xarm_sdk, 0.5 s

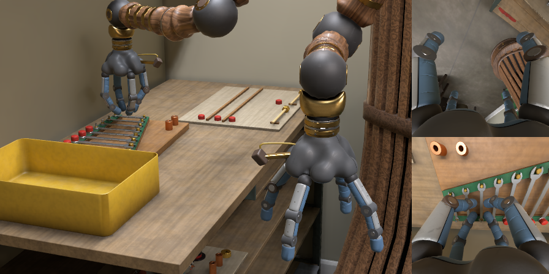R 480 -637 94, 1 -1 -100, 100 1 1, 29, tips 0 -25 179, 24 0 179, 0 24 179, -25 0 178. L 476 328 105, 0 0 -100, 44 -90 0, 195, tips 0 110 179, 110 0 179, 0 -110 179, -110 0 179. Base. Camera 1157 1236 653, -43 -85 -32, -89 46 -2
right.set_servo_cartesian([480.0, -636.6, 94.1, 179.7, 0.4, 90.3])
right.set_gripper_position(128)
right.move_thumb(0.0, -24.5, 179.0)
right.move_index(23.9, -0.1, 178.8)
right.move_middle(0.3, 24.5, 178.9)
right.move_ring(-24.5, 0.0, 178.4)
left.set_servo_cartesian([476.4, 328.1, 104.9, 180.0, 0.3, 26.2])
left.set_gripper_position(850)
left.move_thumb(0.0, 109.7, 178.8)
left.move_index(109.8, 0.0, 178.8)
left.move_middle(0.0, -109.8, 178.8)
left.move_ring(-109.8, 0.0, 178.8)
base.move(0.0, 0.0, 0.0)

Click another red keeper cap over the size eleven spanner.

right.set_servo_cartesian([356.2, -646.4, 101.8, 180.0, 0.1, 90.3])
right.set_gripper_position(127)
right.move_thumb(0.0, -24.8, 179.1)
right.move_index(25.0, 0.4, 178.6)
right.move_middle(0.3, 24.6, 178.3)
right.move_ring(-24.7, 0.0, 178.3)
left.set_servo_cartesian([476.6, 328.2, 104.9, 180.0, 0.3, 26.2])
base.move(0.1, -0.2, 0.0)
